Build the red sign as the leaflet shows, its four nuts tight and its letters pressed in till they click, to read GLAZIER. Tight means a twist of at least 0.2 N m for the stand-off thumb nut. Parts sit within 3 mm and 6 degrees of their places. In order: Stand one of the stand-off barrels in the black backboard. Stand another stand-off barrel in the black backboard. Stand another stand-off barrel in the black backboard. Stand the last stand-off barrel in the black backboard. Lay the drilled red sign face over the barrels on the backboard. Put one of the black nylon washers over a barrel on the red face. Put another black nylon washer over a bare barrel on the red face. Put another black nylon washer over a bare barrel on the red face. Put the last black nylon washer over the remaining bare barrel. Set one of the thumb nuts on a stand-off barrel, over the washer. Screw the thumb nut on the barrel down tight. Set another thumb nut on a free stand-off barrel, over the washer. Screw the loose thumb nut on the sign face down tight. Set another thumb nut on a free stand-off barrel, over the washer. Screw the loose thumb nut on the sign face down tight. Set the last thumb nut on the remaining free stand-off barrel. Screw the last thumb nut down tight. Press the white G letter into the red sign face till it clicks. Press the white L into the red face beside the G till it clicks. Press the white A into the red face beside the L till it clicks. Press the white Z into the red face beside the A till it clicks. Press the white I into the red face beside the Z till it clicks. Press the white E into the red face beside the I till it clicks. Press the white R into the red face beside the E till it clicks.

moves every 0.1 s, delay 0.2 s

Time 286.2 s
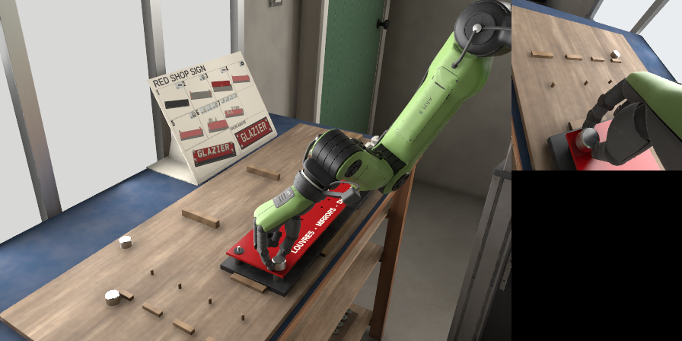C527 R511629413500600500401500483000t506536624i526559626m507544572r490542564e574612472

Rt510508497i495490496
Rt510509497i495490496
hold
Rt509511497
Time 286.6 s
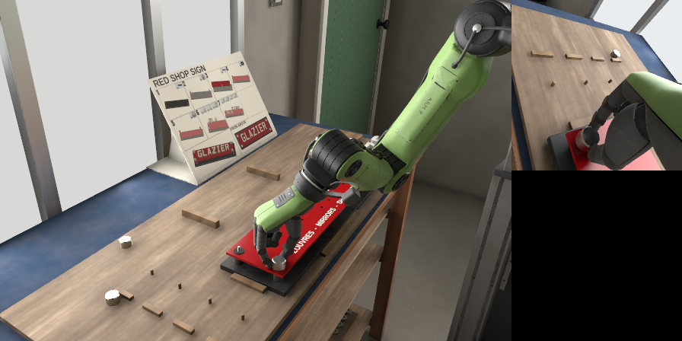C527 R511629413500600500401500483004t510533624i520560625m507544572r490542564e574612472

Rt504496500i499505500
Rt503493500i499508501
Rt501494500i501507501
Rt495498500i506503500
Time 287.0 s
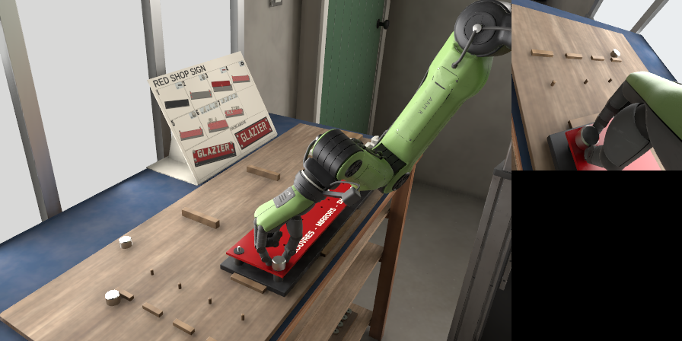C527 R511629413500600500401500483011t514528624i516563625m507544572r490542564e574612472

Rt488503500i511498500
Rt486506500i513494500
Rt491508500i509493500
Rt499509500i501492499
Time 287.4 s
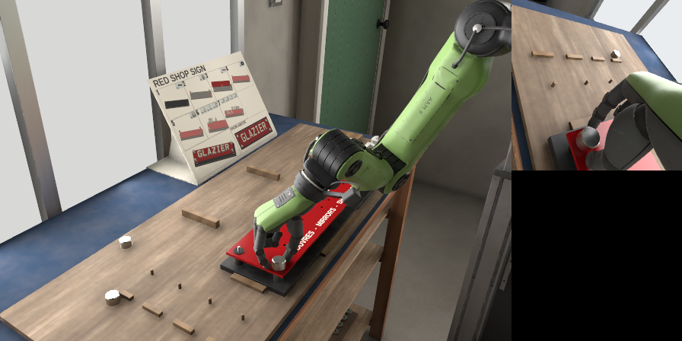C527 R511629413500600500401500483013t506527624i524565625m507544572r490542564e574612472

Rt507511499i495489497
Rt510512498i493487496
Rt509506499i494490497
Rt509504500
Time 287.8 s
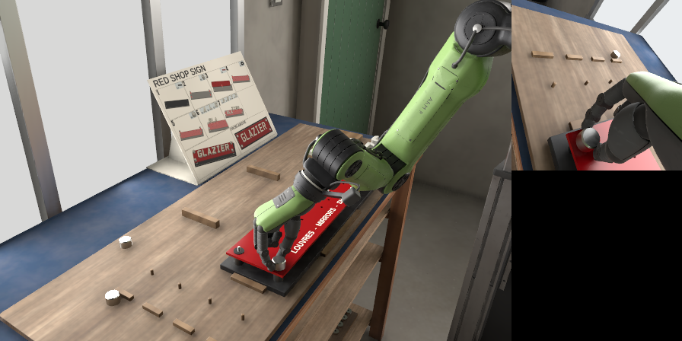C527 R511629413500600500401500483000t504539624i528558625m507544572r490542564e574612472

Rt509504499i494491496
Rt509505498
Rt510506498i495491496
Rt510507497i495490496
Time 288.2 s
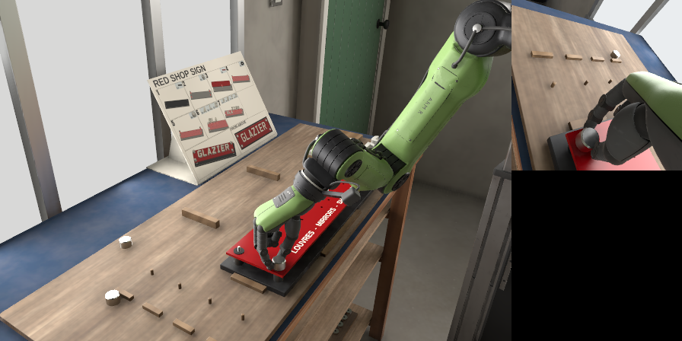C527 R511629413500600500401500483001t507536624i524559625m507544572r490542564e574612472

R501500500t510508497i495490496
Rt510509496i496490496
Ri498490497
Rt504497500i497504500
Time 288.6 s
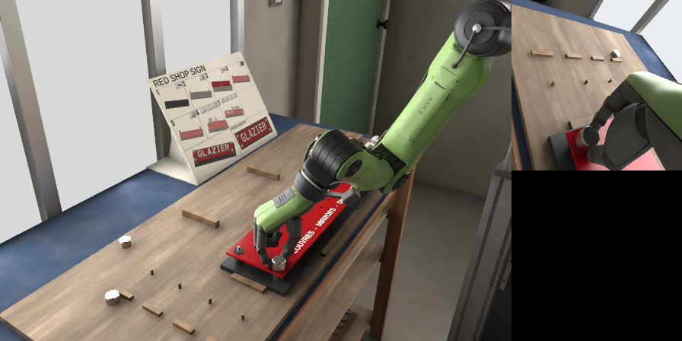C527 R511629413500600500401500483005t511532624i518560625m507544572r490542564e574612472

Rt504494501i499507501
Rt503494501i500508501
Rt497497500i504505500
Rt490501500i509500500
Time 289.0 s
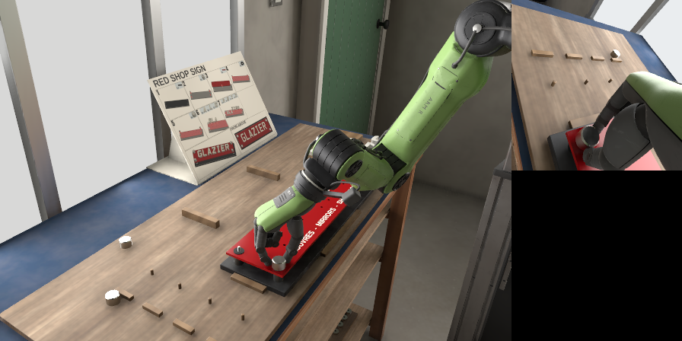C527 R511629413500600500401500483012t514527624i515564625m507544572r490542564e574612472

Rt486505500i513496500
Rt488507500i512494500
Rt495508499i505492499
Rt504511499i497490498
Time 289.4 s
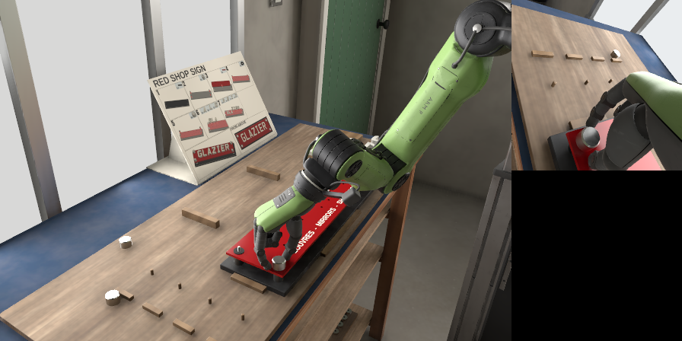C527 R511629413500600500401500483009t501529624i529563626m507544572r490542564e574612472

Rt510512499i493487497
Rt511508500i493489497
hold
Rt509505499i495491497
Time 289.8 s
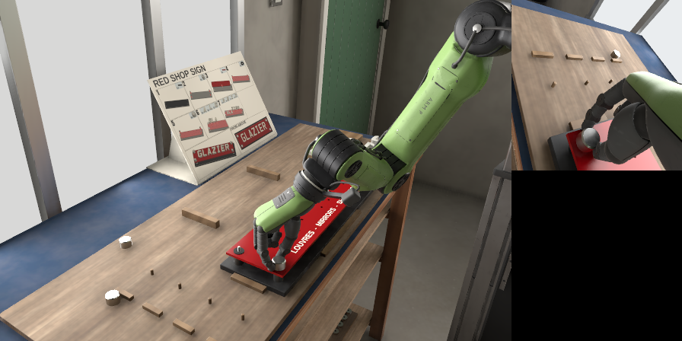C527 R511629413500600500401500483000t504538624i528558626m507544572r490542564e574612472

Rt509505498i495491496
Rt509506498i494491496
Rt510507497i494490496
Rt510508497i495490496
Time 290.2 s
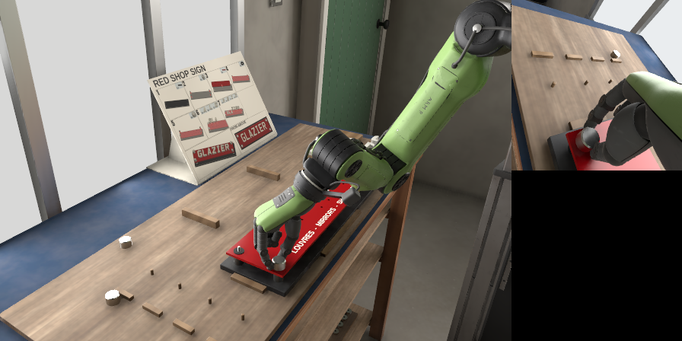C527 R511629413500600500401500483002t507535624i524560626m507544572r490542564e574612472

Rt510509496i496490496
hold
Rt504497500i497503500
Rt504495500i499506500
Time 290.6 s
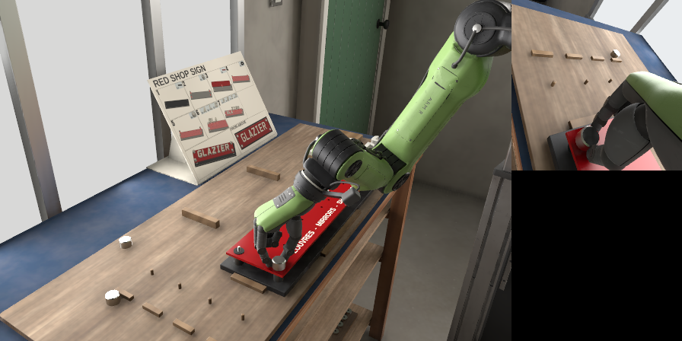C527 R511629413500600500401500483005t511532624i517560625m507544572r490542564e574612472

Rt503494500i499508500
Rt500496500i502506500
Rt493499500i507501500
Rt488504500i512496500
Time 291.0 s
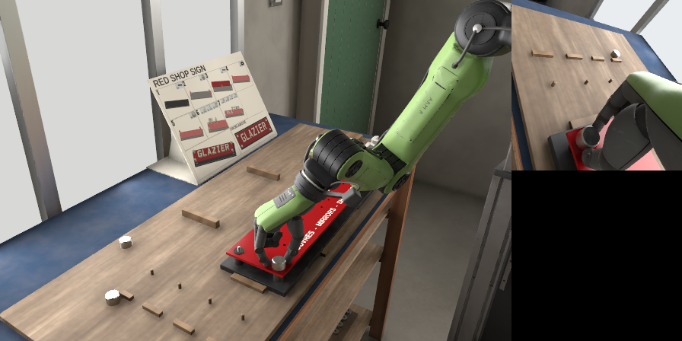C527 R511629413500600500401500483015t514526624i516567625m507544572r490542564e574612472

Rt486507500i512493500
Rt492508500i507493500
Rt501509500i500491499
Rt508512499i495489498
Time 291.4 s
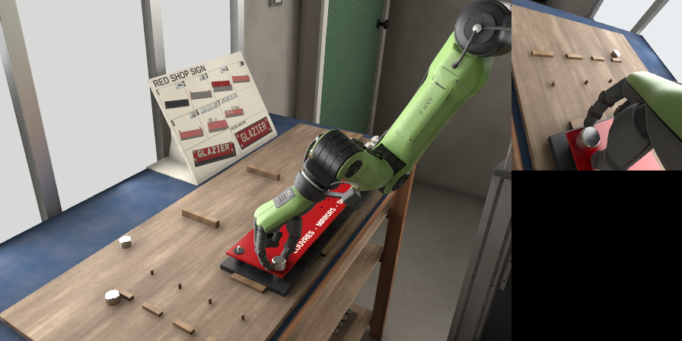C527 R511629413500600500401500483007t500531624i530561625m507544572r490542564e574612472

Rt510512499i493487497
Rt509505500i494490497
hold
Ri495491496
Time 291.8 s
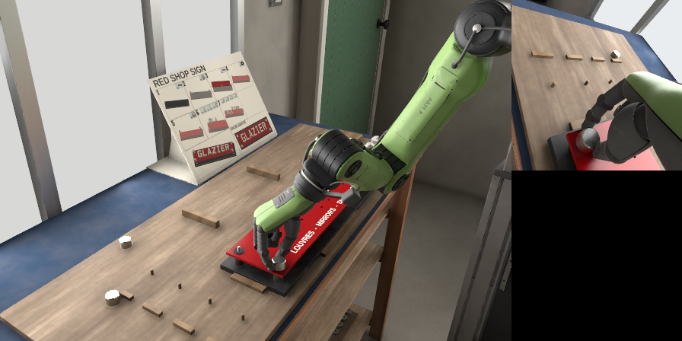C527 R511629413500600500401500483000t504538624i528558626m507544572r490542564e574612472

hold
Rt508506498
hold
Ri497491496
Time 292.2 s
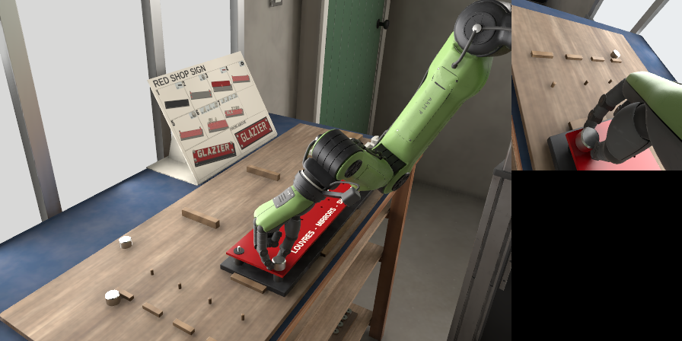C527 R511629413500600500401500483001t506536625i525559626m507544572r490542564e574612472

Ri496491496
hold
Rt498496500i501501500
Rt496494500i504504500
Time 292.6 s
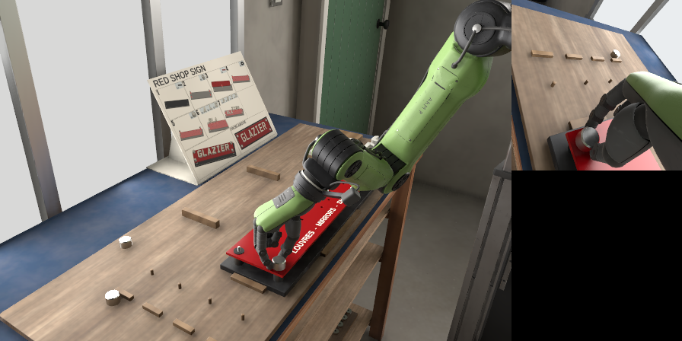C527 R511629413500600500401500483002t507535624i523560625m507544572r490542564e574612472

Rt496494500
Rt496497500i503501500
Rt496501500i503499500
Rt496503500i504497500
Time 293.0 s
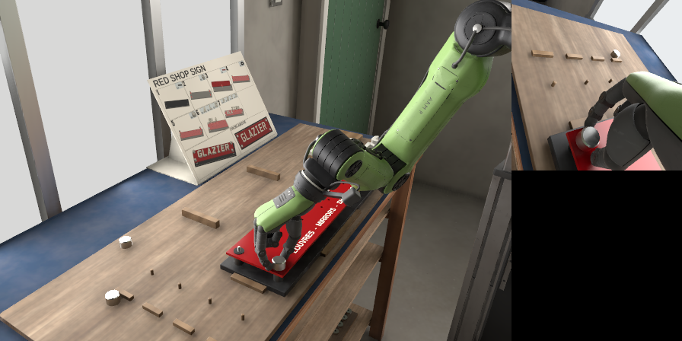C527 R511629413500600500401500483009t503530624i527563625m507544572r490542564e574612472

Rt497504500i502496500
Rt501505500i499494499
Rt507509499i495490498
Rt510512499i492487497
